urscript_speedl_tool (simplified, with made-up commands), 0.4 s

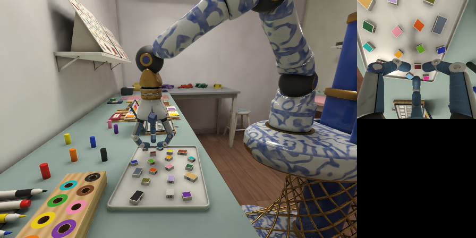R -78 231 483, 0 100 1, -93 -1 36, 27, tips 0 -21 133, 19 11 133, -19 11 132. Base. Camera 277, 0 29 96, 100 0 0

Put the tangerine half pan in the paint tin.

speedl(in_tool([0.142, -0.086, 0.031, 0.00, 0.00, 0.20]), a=5)
rq_move(206)
set_thumb([0.000, 0.000, 0.000])
set_index([0.000, 0.000, 0.000])
set_middle([0.000, 0.000, 0.000])
set_base([0.000, 0.000, 0.000])
